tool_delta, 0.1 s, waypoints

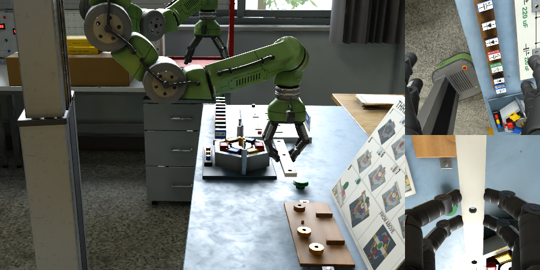R 209 457 1165, 1 100 -1, -100 1 2, 21, tips 18 -18 145, 18 19 145, -18 19 145, -18 -18 145. L 17 333 1773, 0 100 0, 95 0 -32, 126, tips 18 74 147, 18 -74 147, -18 -74 147, -18 74 147. Base. Camera 574, 0 33 94, 100 0 0

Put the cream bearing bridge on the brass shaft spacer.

R426533478499499501485t500529484i500458474m500459474r500541474 L500500500500500500500 B500499500
